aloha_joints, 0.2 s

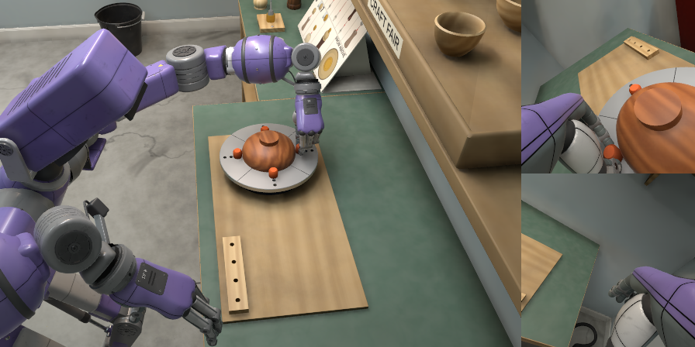R joints 44 119 23 127 108 -70 46, 405 -265 262, 0 0 -100, 100 0 0, 96, tips 15 -12 123, 21 106 124, 4 106 125, -13 107 122. L joints 122 54 -79 56 117 -89 -70, 578 347 79, -5 4 -100, -25 97 5, 8, tips 15 -30 124, 16 -60 125, 6 -45 63, -10 -43 56. Torso joints 326. Base. Camera 564 -655 949, -6 72 -70, 100 9 0
[2.131, 0.935, -1.383, 0.983, 2.041, -1.559, -1.229, 0.08, 0.015, -0.030, 0.124, 0.016, -0.060, 0.125, 0.006, -0.045, 0.063, -0.010, -0.043, 0.056, 0.764, 2.080, 0.405, 2.221, 1.881, -1.218, 0.811, 1.00, 0.015, -0.012, 0.123, 0.021, 0.106, 0.124, 0.004, 0.106, 0.125, -0.013, 0.107, 0.122, 0.326, 0.000, 0.000, 0.000]

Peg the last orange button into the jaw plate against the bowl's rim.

[2.131, 0.931, -1.385, 0.980, 2.036, -1.565, -1.226, 0.00, 0.019, -0.057, 0.113, 0.020, -0.034, 0.113, 0.006, -0.044, 0.063, -0.010, -0.043, 0.056, 0.761, 2.082, 0.407, 2.219, 1.882, -1.217, 0.811, 1.00, 0.015, -0.012, 0.123, 0.021, 0.106, 0.124, 0.004, 0.106, 0.125, -0.013, 0.107, 0.122, 0.325, 0.000, 0.000, 0.000]
